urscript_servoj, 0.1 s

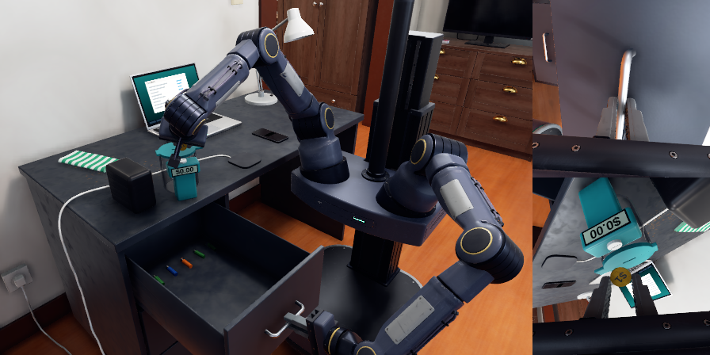R joints -12 42 -8 68 -53 109 -30, 483 -336 446, -42 -67 -62, 71 -66 24, 25. L joints 37 85 27 69 23 59 -45, 517 76 101, -1 -97 -25, 0 -25 97, 10. Torso joints 367. Camera 1044 450 864, -66 -57 -49, -66 75 1
servoj([-0.2149, 0.7274, -0.1421, 1.1925, -0.9261, 1.9074, -0.5234]) # right
rq_move(196) # right
servoj([0.6429, 1.4796, 0.4793, 1.2065, 0.4077, 1.0239, -0.7809]) # left
rq_move(232) # left
set_torso([0.367])

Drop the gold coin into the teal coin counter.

servoj([-0.2711, 0.7354, -0.2679, 1.2407, -0.9549, 1.8919, -0.6628]) # right
rq_move(207) # right
servoj([0.6440, 1.4782, 0.4801, 1.2074, 0.4090, 1.0213, -0.7812]) # left
rq_move(255) # left
